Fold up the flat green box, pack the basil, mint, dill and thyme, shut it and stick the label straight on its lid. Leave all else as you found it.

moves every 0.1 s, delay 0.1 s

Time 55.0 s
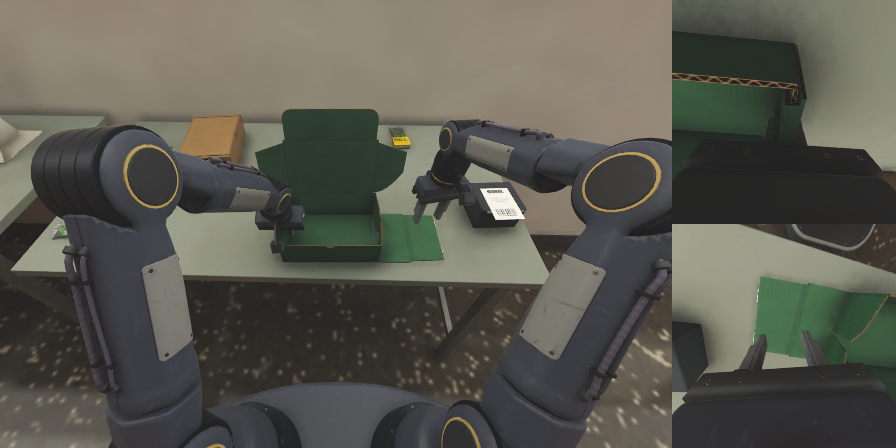C550 R555635373493600499404493474050e575545304 L464652376500594533400500500009e444541305 E500550

R507508500499517500500
R507520500499512500500
R508531500500507500500
R505525500
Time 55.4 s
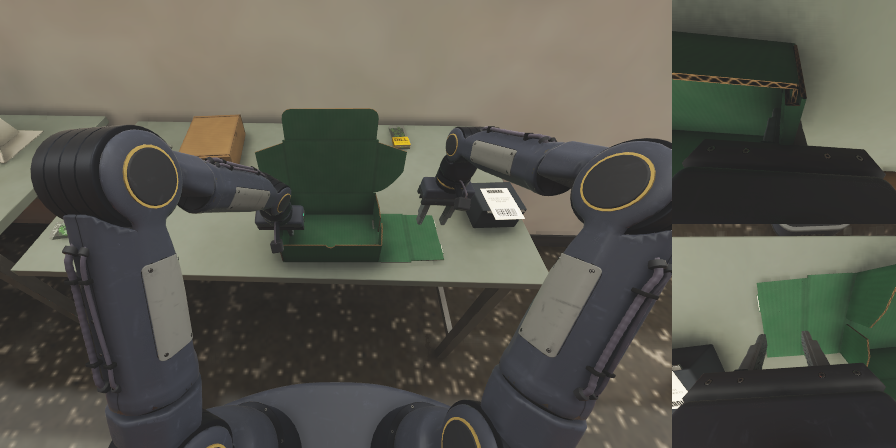C550 R558638373492600500400492496050e575546305 L464652376500594533400501500009e444541305 E500550

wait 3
R499500500
hold
R498500501
hold
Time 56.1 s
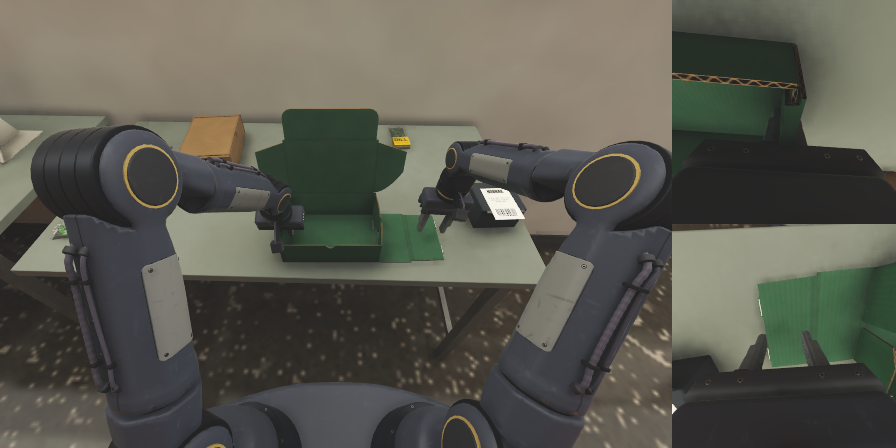C550 R560646373492600500400492500050e576548307 L464652376500594533400500500009e444541305 E500550

hold
hold
R502512501
R505523501
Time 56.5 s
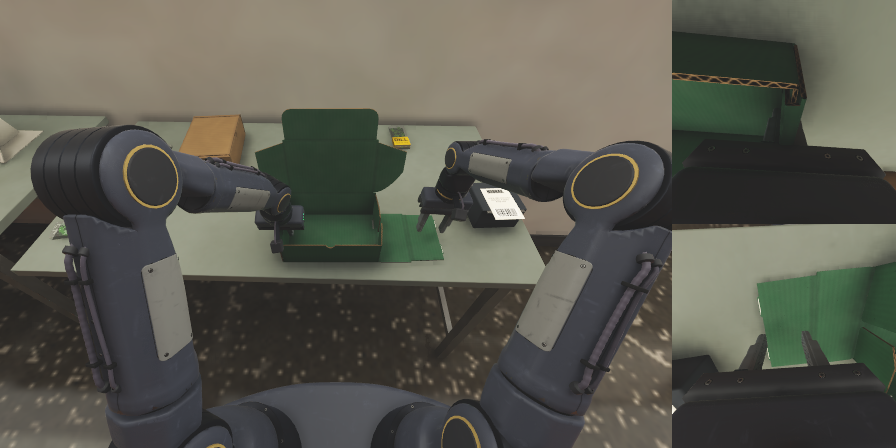C550 R560646374491600501400491500050e576548307 L464652376500594533400500500009e444541305 E500550

R504522501
R499512501
R494505500
R492502500
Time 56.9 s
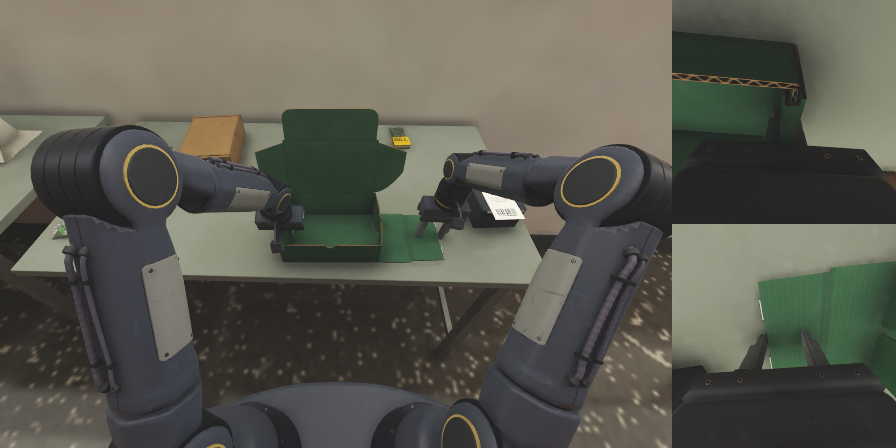C550 R561654374492600500400492500050e577552310 L464652376500594533400500500009e444541305 E500550

R492501500
R492499500
R492492500
R491484500
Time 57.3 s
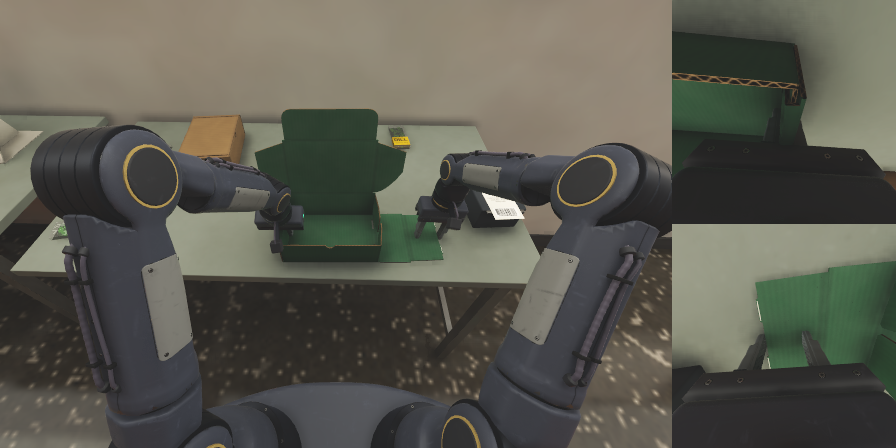C550 R560654374493600500400493500051e575551310 L464652376500595533400500500009e444541305 E500550

R488476500
R483472500
R477471500
R474474500
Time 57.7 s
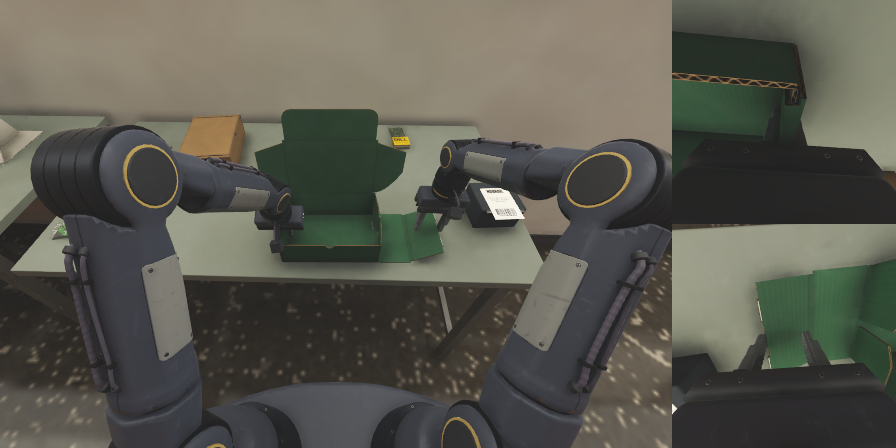C550 R557644374493600500400493500051e574548307 L464652376500595533400500500009e444541305 E500550

R480485499
hold
hold
R497500500
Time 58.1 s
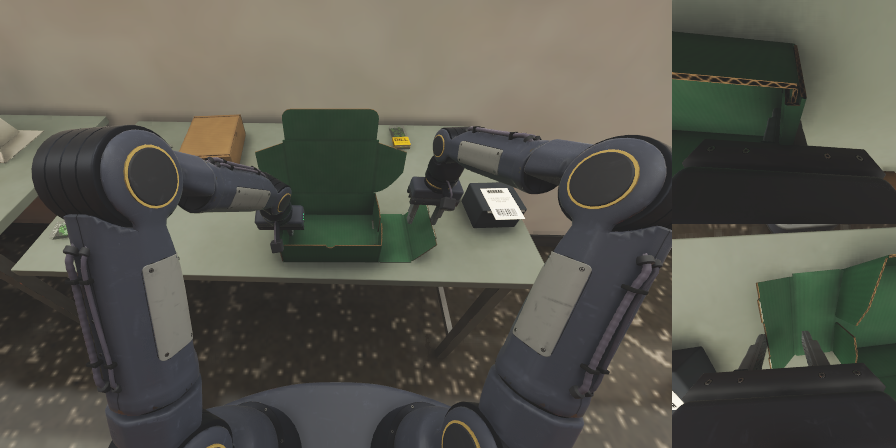C550 R552638374492600501400492500050e572545305 L464652376500595532400500500009e444541305 E500550

R499499500499500501460
R509498498499500502460
R520497497500500503460
R529498496500500504500
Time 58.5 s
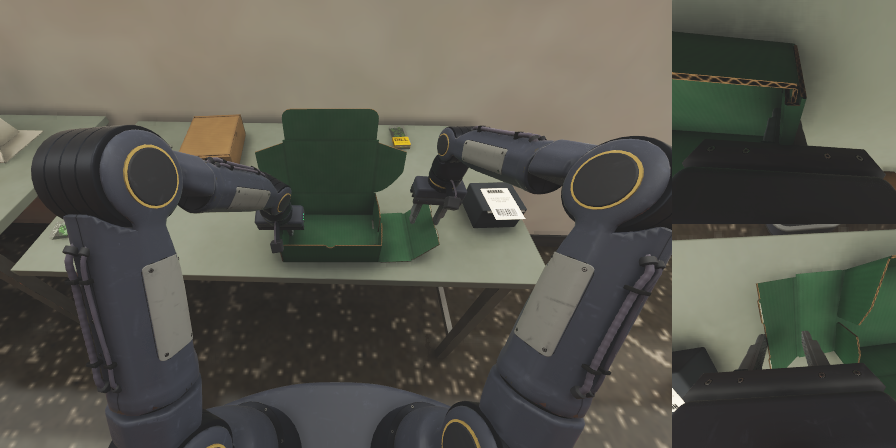C550 R555638374491600500400491500050e573546305 L464652375500595532400500500009e444541305 E500550

R533501496500500504460
R532507495500500504466
R527514495500500505500
R517521496500500505500
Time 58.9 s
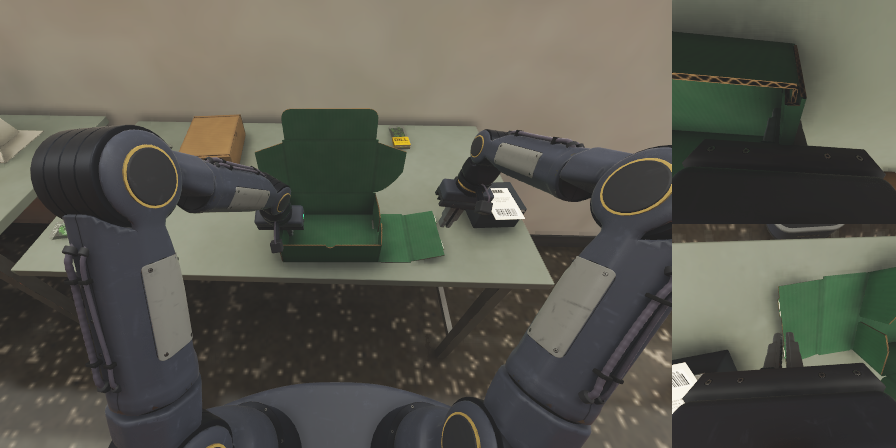C550 R568640372484599500401484500000e580546302 L464652376500595532400500500009e444541305 E500550

R508526497500500504500
R501528498
R496526499500500501500
R490517500
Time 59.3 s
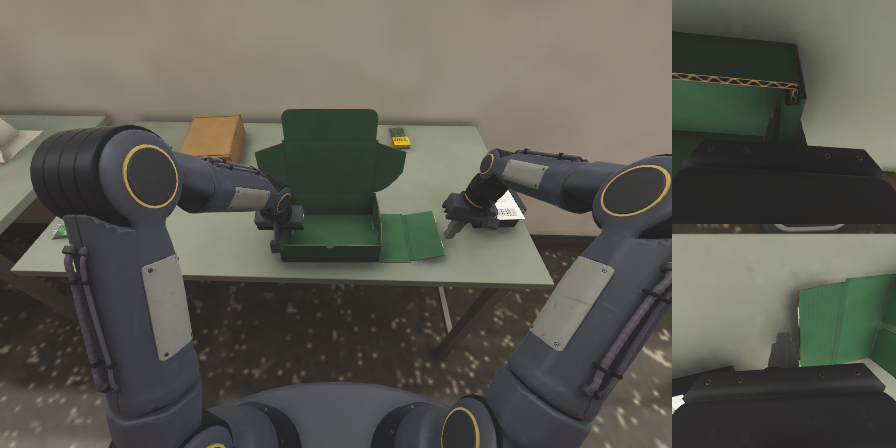C550 R572651371479598500402479499000e585551304 L464652376500595532400500500009e444541305 E500550

R487505500500500501500
R488493500500500507500
R490485501500500515500
R490478502500500518500
